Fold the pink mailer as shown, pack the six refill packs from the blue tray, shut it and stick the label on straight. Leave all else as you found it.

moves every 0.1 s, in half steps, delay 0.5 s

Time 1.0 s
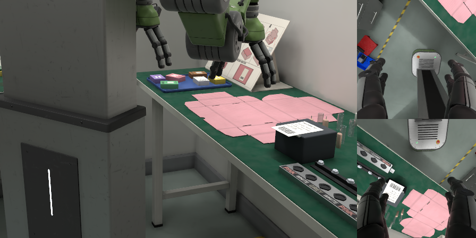C519 R542580559500600500414500551126t518426647i518574647m482574647r482426647e519543490 L477578594500600500586500449126t518574647i518426647m482426647r482574647e432541538

R499500498 L499500498
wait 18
B500502498
B501508493
B502516487
B502525480
B503533473
B504540467
B505545462
B506551457
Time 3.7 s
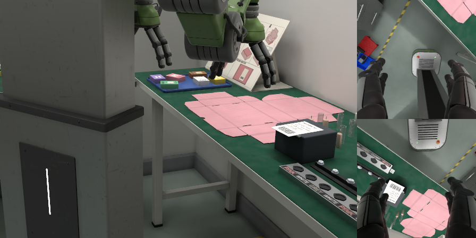C519 R541580558500600500415499552126t518426647i518574647m482574647r482426647e516543491 L477577595500600500585501448126t518574647i518426647m482426647r482574647e430541540

B507556453
B508560449
B508563447
B509566445
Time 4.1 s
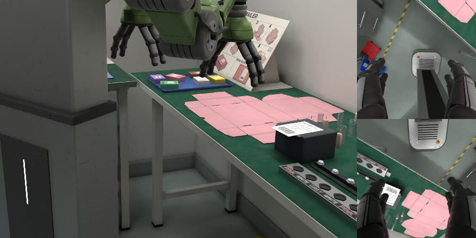C519 R532580562500600500420500560126t518426647i518574647m482574647r482426647e502543496 L472578604500600500580500440126t518574647i518426647m482426647r482574647e421541553

B509566445
B508566445
B508565446
B508563447
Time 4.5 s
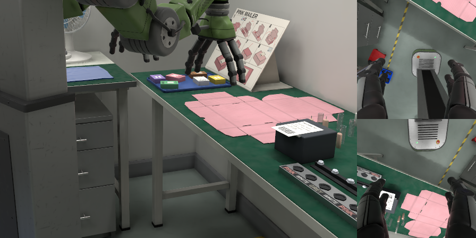C519 R522580567500600500430500571126t518426647i518574647m482574647r482426647e482543507 L468577618500600500570500429126t518574647i518426647m482426647r482574647e410541575

L501498499 B508559450
B507554454
B506550458
B505544463
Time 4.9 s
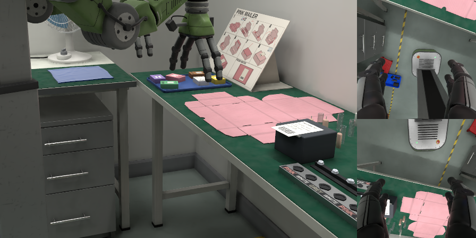C519 R510580575500600500442500582126t518426647i518574647m482574647r482426647e461543522 L465578635500600500558500418126t518574647i518426647m482426647r482574647e401541602

B504537469
B503530475
B502523481
B501515488
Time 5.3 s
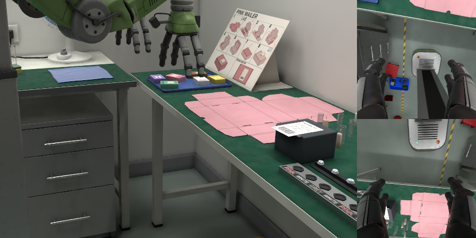C519 R502580584500600500454500589126t518426647i518574647m482574647r482426647e446543538 L466577649500600500546500411126t518574647i518426647m482426647r482574647e398541625

B500506495
hold
hold
hold
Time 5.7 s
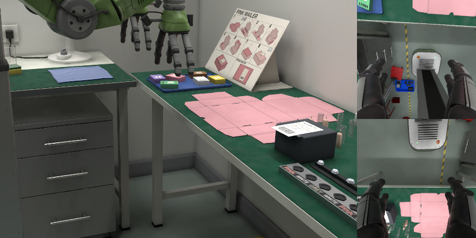C519 R498580589500600500461500592126t518426647i518574647m482574647r482426647e438543547 L467578657500600500539500408126t518574647i518426647m482426647r482574647e397541638

hold
R498498503
hold
hold
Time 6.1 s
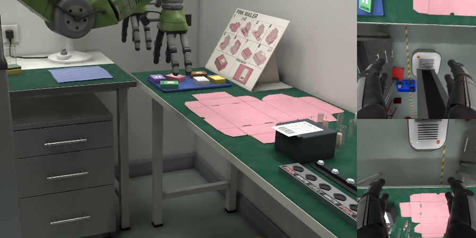C519 R497580589500600500462500593126t518426647i518574647m482574647r482426647e437543549 L467577657500600500538500407126t518574647i518426647m482426647r482574647e397541639

hold
hold
R498502499 L498502499
R498510499e500512500 L498510499e500512500
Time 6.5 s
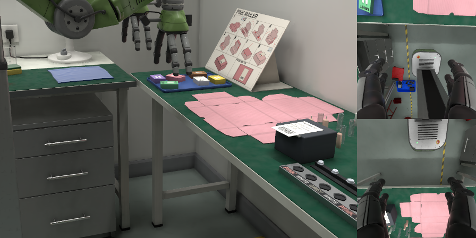C519 R497580589500600500462500593126t518426647i518574647m482574647r482426647e437543549 L467577657500600500538500407126t518574647i518426647m482426647r482574647e397541639

R498524499e500524500 L498524499e500524500
R498538499e500536500 L500538500e500536500
R500548500e500546500 L500548500e500546500
R500554500e500552500 L498552499e500552500
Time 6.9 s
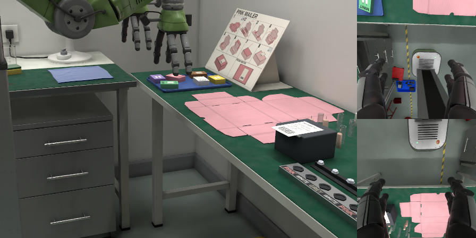C519 R497580589500600500462500593126t518426647i518574647m482574647r482426647e437543549 L467578657500600500538500407126t518574647i518426647m482426647r482574647e397541639

R498548499e500548500 L498546499e500548500
R498540499e500544500 L498542499e500544500
R498542499e500544500 L498542499e500544500
R498546499e500546500 L498546499e500546500
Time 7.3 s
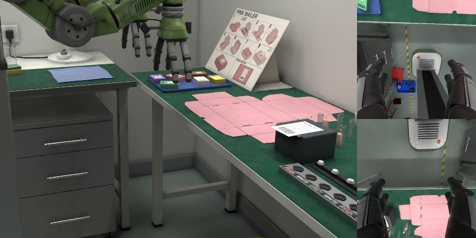C519 R497588589500600500462500593126t518426647i518574647m482574647r482426647e437550548 L467585657500600500538500407126t518574647i518426647m482426647r482574647e397549639

R498544499e500544500 L498544499e500544500
R498542499e500544500 L500542500e500542500
R498542499e500542500 L500542500e500542500
R498540499e500542500 L498542499e500542500
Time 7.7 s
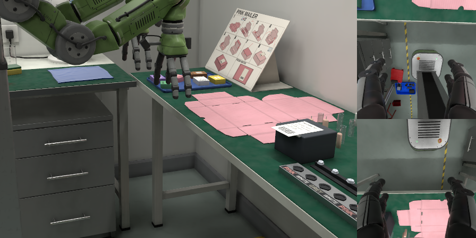C519 R497598589500600500462500593126t518426647i518574647m482574647r482426647e437561548 L467595657500600500538500407126t518574647i518426647m482426647r482574647e397559639

R498540499e500542500 L498540499e500542500
R500536500e502538501 L498536499e500538500
R500526500e501528503 L498524499e503530499
Re501514503 L498510499e503516499
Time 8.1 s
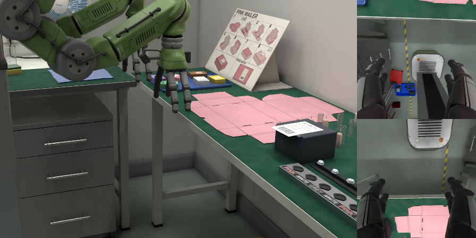C519 R497607589500600500462500593126t518426647i518574647m482574647r482426647e437570548 L467605657500600500538500407126t518574647i518426647m482426647r482574647e397568639

Le500504500
hold
hold
hold
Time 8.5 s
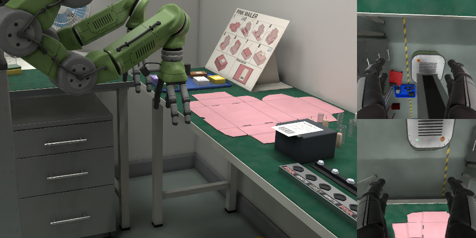C519 R497615589500600500462500593126t518426647i518574647m482574647r482426647e437578549 L467612657500600500538500407126t518574647i518426647m482426647r482574647e397576639

hold
L499500502
L498502508504500500500
L498504515509498500500
L499504522512498500500
